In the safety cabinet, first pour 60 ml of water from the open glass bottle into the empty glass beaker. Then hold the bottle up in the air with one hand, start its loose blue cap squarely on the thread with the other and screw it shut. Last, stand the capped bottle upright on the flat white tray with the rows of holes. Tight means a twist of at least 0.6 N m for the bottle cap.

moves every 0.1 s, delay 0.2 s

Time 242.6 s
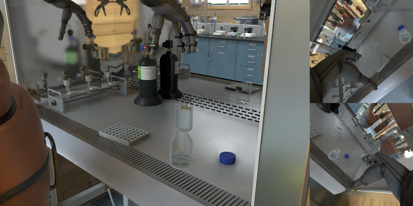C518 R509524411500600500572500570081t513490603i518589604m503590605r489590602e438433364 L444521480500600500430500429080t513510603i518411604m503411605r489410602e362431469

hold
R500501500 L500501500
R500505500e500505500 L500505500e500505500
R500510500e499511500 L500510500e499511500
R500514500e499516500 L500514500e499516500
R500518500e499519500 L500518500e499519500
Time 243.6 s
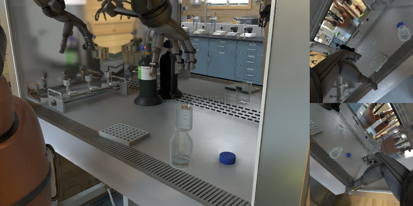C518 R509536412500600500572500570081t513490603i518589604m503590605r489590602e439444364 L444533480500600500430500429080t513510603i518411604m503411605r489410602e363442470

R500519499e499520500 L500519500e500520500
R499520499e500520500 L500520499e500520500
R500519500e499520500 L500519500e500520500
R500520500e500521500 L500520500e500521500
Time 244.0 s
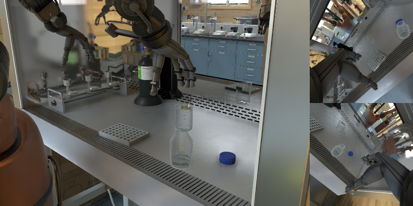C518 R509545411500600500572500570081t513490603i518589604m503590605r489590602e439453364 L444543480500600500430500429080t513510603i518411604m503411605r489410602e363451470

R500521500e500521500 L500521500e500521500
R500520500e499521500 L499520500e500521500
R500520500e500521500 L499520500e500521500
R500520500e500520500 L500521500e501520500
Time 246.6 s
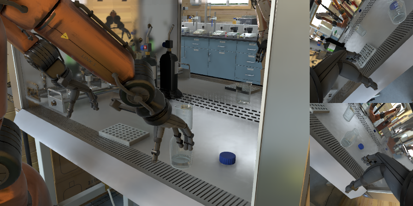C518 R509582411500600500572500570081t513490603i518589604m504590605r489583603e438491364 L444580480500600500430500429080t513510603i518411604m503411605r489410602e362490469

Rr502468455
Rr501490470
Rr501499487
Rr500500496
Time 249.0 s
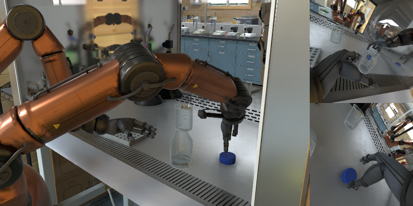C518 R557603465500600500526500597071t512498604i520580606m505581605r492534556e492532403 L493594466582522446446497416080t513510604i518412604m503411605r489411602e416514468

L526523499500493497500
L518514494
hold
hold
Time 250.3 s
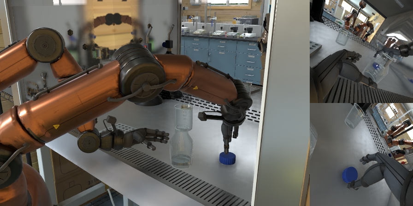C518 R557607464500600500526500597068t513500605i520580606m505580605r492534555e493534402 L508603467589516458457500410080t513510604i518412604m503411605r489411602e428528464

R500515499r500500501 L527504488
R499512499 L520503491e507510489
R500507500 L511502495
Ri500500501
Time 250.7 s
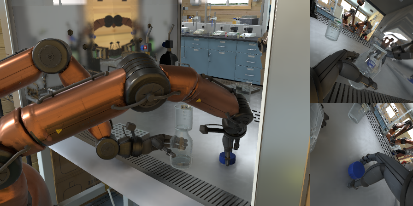C518 R558614463500600500526500597068t512499605i520580605m505580605r492534556e494538402 L521605462589516458457500410080t513510604i518412604m503411605r489411602e432534460

L500499500
hold
hold
hold
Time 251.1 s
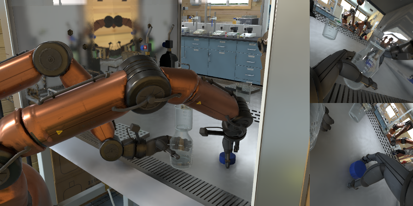C518 R558615463500600500526500597068t512499605i520580606m505580605r492534556e495539402 L522605462589516458457500410080t513510604i518412604m503411605r489411602e433534459

Rt500504500i500497500m500495500
hold
Rt500504500i500497500m500495500
Rt500504500i500497500m500495500
Rt500504500i500497500m500495500
Ri500497500m500495500
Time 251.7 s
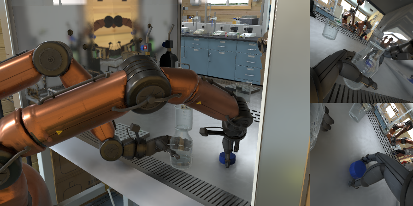C518 R558615463500600500526500597060t513503605i520576606m505575605r492534556e495539402 L522605462589516458457500410080t513510604i518412604m503411605r489411602e433534459

Rt500504500i500497500m500495500
Ri500497500m500495500
Rt500504500i500497500m500495500
Rt500499500i500497500m500498500
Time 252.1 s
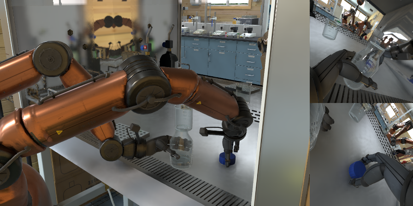C518 R558615463500600500526500597051t513507605i519573606m505568605r492534556e495539402 L522605462589516458457500410080t513510604i518412604m503411605r489411602e433534459

Ri500496500m500500499
Ri500496500
Ri500496500
Ri500495500
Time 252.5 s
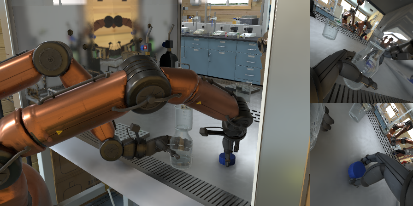C518 R558615463500600500526500597048t513507605i519568606m505567605r492534556e495539402 L522605462589516458457500410080t513510604i518412604m503411605r489411602e433534459

Ri500499500m500501501
Rt500507499i500498499m500498500r500500499
Rt501515499i500495499m500494499r500500497
Rt501518498i499492499m500492498
Ri499491499
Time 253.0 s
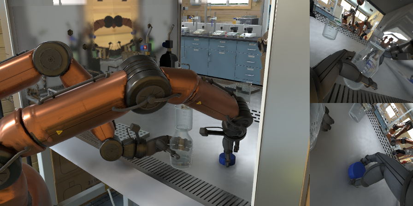C518 R558615463500600500526500597046t512508604i520566605m505567605r492534555e495539402 L522605462589516458457500410080t513510604i518412604m503411605r489411602e433534459

Rt501517497i499488498m500490498r500500498
Rr500500498
Rt501517498r500500498
Rt501518498i499490499m500492499r500500498
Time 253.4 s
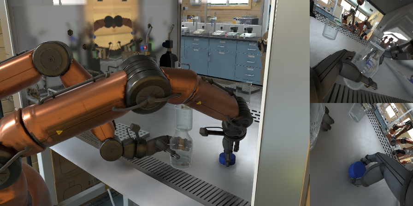C518 R558615463500600500526500597044t513509604i520565605m505565605r492534552e495539402 L522605462589516458457500410080t513510604i518412604m503411605r489411602e433534459

Lt500495501i500508501m500505500r500505500
Rt501519498r500500498
L501500500t500494501i500507501m500505500r500505500
Rm500492498r500501498 Lt500495500i500506500m500505500r500505500
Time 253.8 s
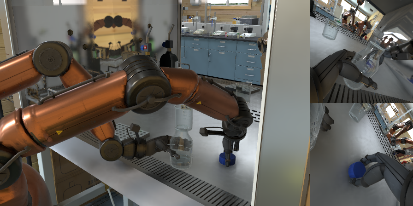C518 R558615463500600500526500597044t513509604i520565606m505565605r492534550e495539402 L522605462589516458457500410079t513507604i518417605m503414605r490414602e433534459

L501500499t500496500i500501500m500505500r500505500
Lt500496500i500498500m500505500r500505500
L501500499t500496500m500505500r500505500
Rt502519498r500501499 Lt500496500i500499500m500505500r500505500
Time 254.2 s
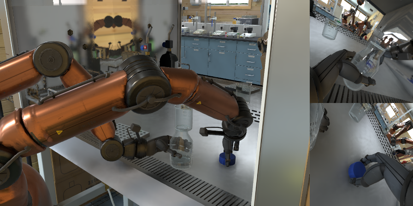C518 R558615463500600500526500597044t512509604i520565606m506565605r492535548e495539402 L522605462589516458457500409067t513501605i518421605m503420605r490420602e433535459

R500498500 L501499500t500501500m500505500r500505500
R500495500 L502499499t500499500m500501500r500501500
R496482498 Lt500486500i500507501m500502500r500502500
R489463495500498499500 L501500499t501472498i499514501m500505499r500503500
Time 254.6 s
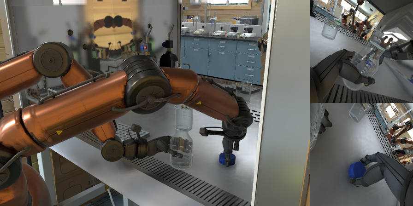C518 R558614463500600500526500597044t513509605i520565606m506565605r492536547e494538402 L523605462589516458457500409065t513500604i518419605m503425605r490424602e433535459

R484456494500491498500 L501488500t502466495i499518500m500509499r500505500
R483467497501481496500 L501467501501499501500t502469496m500510499r500506500
R484480500501476495500 L499459510504496502500t502468495i500517500m500512499
R484485501501475494500 L494469526509493505500
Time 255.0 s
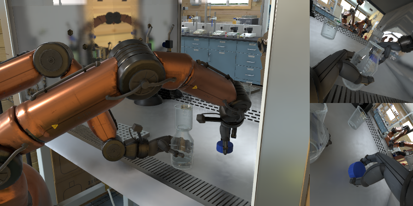C518 R553600461503600500517499599044t513509605i520565606m506565605r492536547e490528397 L523602461589516458458500409058t513495604i517424605m503425605r489424602e431530459

R484486502501474494500 L490480538512490507500r501506500
R484487502501474494500 L488486542512489508500e490484495
R484487502501474494500 L489489541512489508500e493488493
R485486501501475495500 L489489540513489508500
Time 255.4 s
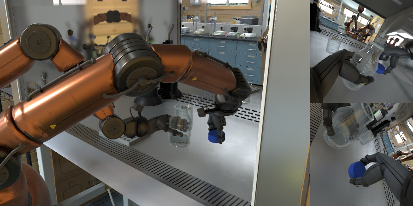C518 R546594462511599504477498597044t513509605i520565606m506565605r492536547e490527396 L521590474592528472468510406058t513495604i517424605m503425605r489424602e425520458

R485486501501475495500 L488490540512489507500
R484487501501475494500 L488490541512489507500
R484487502501474494500 L489489542513489508500
R484486501501474494500 L489489541513489508500
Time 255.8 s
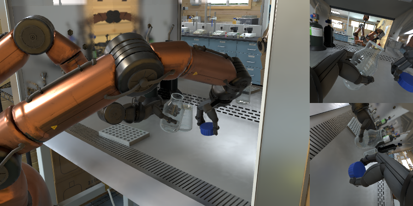C518 R540588463516598511442501582044t513509605i520565606m506565605r492536547e490527396 L516587493591542494482525405058t513495604i517424605m503425605r489424602e423517456

R485487501501474495500 L489491541512489508500
R485486501501474495500 L490492541512489508500e506507494
R485487501501475494500 L492495542513489507500
R485486501501475494500 L495500543513489508500
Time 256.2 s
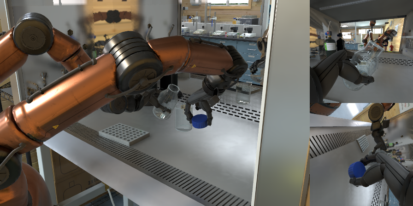C518 R533582465519596519415506553044t513509605i520565606m506565605r492536547e490527399 L512583512584551517493541409058t513495604i517424605m503425605r489424602e424518454

R485487501501475494500 L498507545512489508500
R485487502501474494500 L501513546512489507500
R485487502501475494500 L503516543512490507500
R485487502501474494500 L503515538511491506500
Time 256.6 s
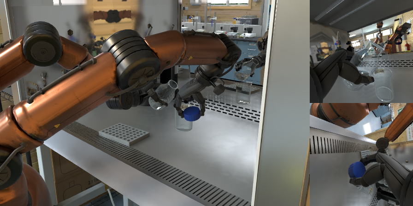C518 R527577466518594528402514517044t513509605i520565606m506565605r492536547e488526403 L510585532573555540502557418058t513495604i517425605m503425605r489424602e431530456

R488489501501480496500 L502511527507494504500
R494494500500491498500 L500504512503497502500
Lt500467495i501515500r500506500
hold
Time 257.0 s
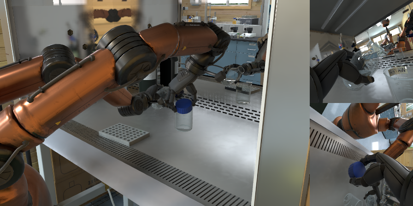C518 R522572467515593534403521485044t513509605i520565606m506565605r492536547e486524405 L511591547564554555505568427058t513496604i517425605m503425605r489424602e435541461

hold
L500498502506501507500
L501497503512502515500
L502495501513502517500
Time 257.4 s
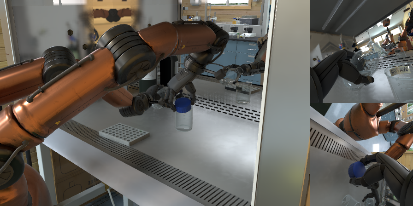C518 R522572467515593534403521485044t513509605i520565606m506565605r492536547e486524405 L511591547563554556505569428058t513496604i518425605m503425605r489424602e435542461

L502492499512501517500
L502491498511500516500
L501492498511500515500
L502493498510500514500
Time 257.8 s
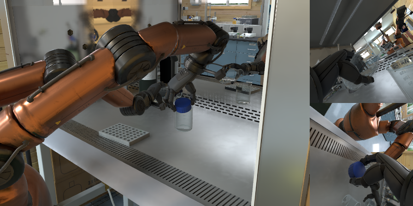C518 R522572467515593534403521485044t513509605i520565606m506565605r492536547e486524405 L512589548550557565484580442058t513496604i518425605m503425605r489424602e436543458

L502494498509500513500t502466493i499518499m500512498r500505500
L502494498509500512500e503505492
L501493498509500511500
L502493497508500511500t502465494i500518499m501513499
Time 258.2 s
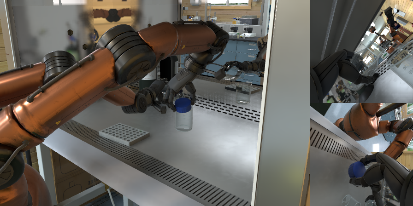C518 R522572467515593534403521485044t513509605i520565606m506565605r492536547e486524405 L513586547538556574467583455057t513496604i517426605m503426605r489424602e437545455

L501494498507499510500
L502494498507500510500
L502494498507500510500
L502493497507500510500
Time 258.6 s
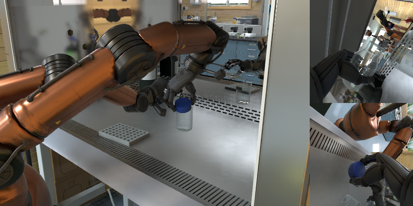C518 R522572467515593534403521485044t513509605i520565606m506565605r492536547e486524405 L513584547529552580454581465057t513496604i517426605m504426606r489425602e438546453

L503492497507500510500
L504492497507500511500
L504493496507500510500
L505493495508500510500
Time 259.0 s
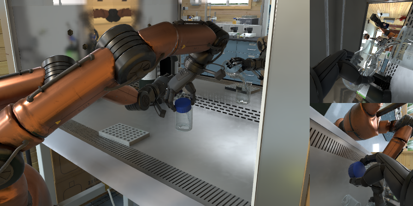C518 R522572467515593534403521485044t513509605i520565606m506565605r492536547e486524405 L515581546522546586442577474057t513496604i517426605m504426606r489425602e438546451

L506493495508500511500
L507493495508500511500
L506493495508500511500
Rm500491497 L505495495506500510500
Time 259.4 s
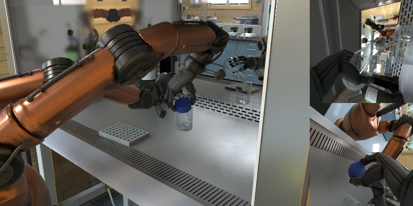C518 R522572467515593534403521485044t513509605i520565606m506565605r492536547e486524405 L517578544515539591430569482057t514496604i517426605m504426606r489425602e438548450

L505496496505500508500
L503497498504500505500
L501498499502500503500
hold
